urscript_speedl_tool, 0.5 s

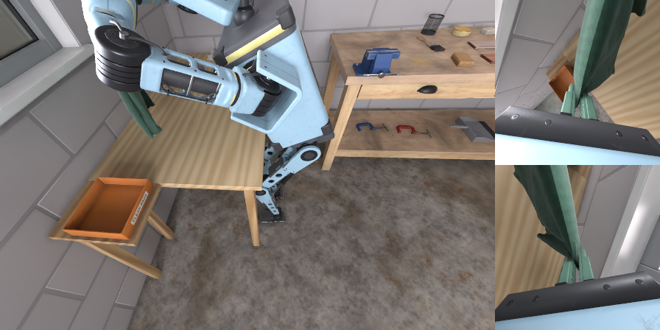R -566 284 879, -40 89 -22, -79 -46 -41, 8. L -459 289 671, -41 89 -21, 79 46 41, 9. Base. Camera 1481, -6 77 63, 100 8 0

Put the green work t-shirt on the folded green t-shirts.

speedl(in_tool([0.003, 0.015, 0.008, -0.02, 0.05, -0.09]), a=5) # right
rq_move(242) # right
speedl(in_tool([-0.004, 0.009, -0.003, 0.01, -0.05, -0.09]), a=5) # left
rq_move(242) # left
set_base([0.000, 0.000, 0.000])
